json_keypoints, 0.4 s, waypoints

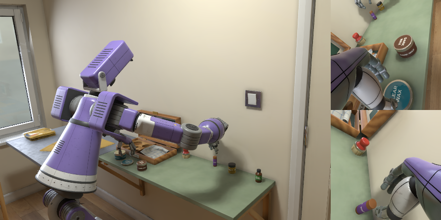R 626 -282 106, 23 0 -97, 51 85 12, 34, tips 15 22 124, 23 71 126, 6 71 125, -10 40 66. L 338 162 60, 0 0 -100, -64 77 0, 44, tips 15 -17 124, 21 -76 126, 4 -76 125, -12 -77 122. Base. Camera -601 -1154 730, 68 69 -24, 70 -71 -6
{"right": {"points": [598.5, -281.8, 223.2, 612.5, -304.8, 103.1, 640.4, -258.6, 109.8], "thumb": [14.8, 21.9, 124.4], "index": [23.3, 71.2, 125.7], "middle": [6.0, 71.3, 125.2], "ring": [-9.5, 39.9, 66.5]}, "left": {"points": [337.4, 162.8, 180.5, 317.4, 187.0, 60.3, 358.1, 137.8, 60.6], "thumb": [15.1, -17.4, 124.4], "index": [20.8, -76.1, 125.7], "middle": [3.9, -76.2, 125.4], "ring": [-12.4, -77.1, 121.5]}, "base": [0.0, 0.0, 0.000]}

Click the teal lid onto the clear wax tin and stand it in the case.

{"right": {"points": [603.0, -279.4, 209.9, 618.9, -302.9, 90.2, 645.0, -255.9, 96.8], "thumb": [14.7, 21.8, 124.4], "middle": [6.0, 70.8, 125.2], "ring": [-9.5, 39.9, 66.3]}, "left": {"points": [336.5, 162.1, 160.7, 316.3, 186.5, 40.7, 357.1, 137.7, 40.7], "thumb": [15.3, -16.8, 124.9], "index": [20.8, -76.2, 125.7], "middle": [4.4, -75.9, 125.2], "ring": [-12.7, -77.1, 121.2]}}
